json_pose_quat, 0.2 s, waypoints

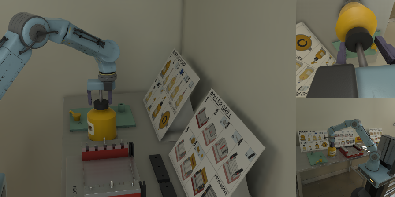R 391 -479 172, 0 0 -100, 8 100 0, 64. Base. Camera -1010 -370 784, 90 -17 -39, -18 -98 1
{"arm": {"position": [0.391, -0.479, 0.172], "rotation": [0.001, 0.040, 0.999, -0.002], "gripper": 0.064}, "base": [0.000, 0.000, 0.000]}

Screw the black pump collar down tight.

{"arm": {"position": [0.390, -0.478, 0.172], "rotation": [0.000, 0.042, 0.999, -0.001], "gripper": 0.068}}
